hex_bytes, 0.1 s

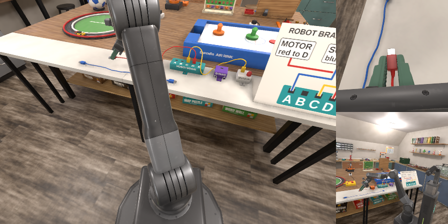R -288 397 750, -63 76 13, 7 -11 99, 16. Base. Camera 457, 0 75 66, 100 0 0

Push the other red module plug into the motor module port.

7AC7C77828117276FDFFF800800800
